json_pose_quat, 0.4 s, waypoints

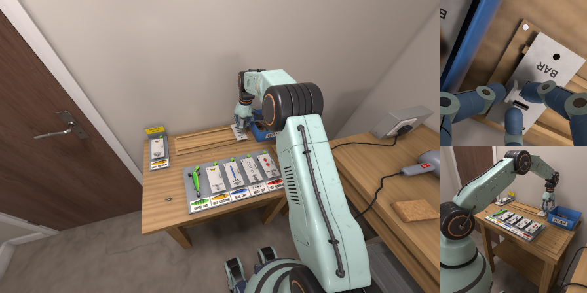R 623 -95 36, 0 0 -100, 1 100 0, 19, tips 0 -18 147, 15 9 147, -15 9 146. Base. Head -16 50. Camera 48 189 621, 62 -18 -77, -28 -96 0
{"arm": {"position": [0.623, -0.095, 0.036], "rotation": [0.000, 0.005, 1.000, -0.002], "gripper": 0.019, "thumb": [0.000, -0.018, 0.147], "index": [0.015, 0.009, 0.147], "middle": [-0.015, 0.009, 0.146]}, "base": [0.000, 0.000, 0.000], "head": [-0.279, 0.872]}

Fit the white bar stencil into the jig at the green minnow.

{"arm": {"position": [0.623, -0.095, 0.026], "rotation": [0.001, 0.005, 1.000, -0.002], "gripper": 0.018}, "head": [-0.281, 0.870]}
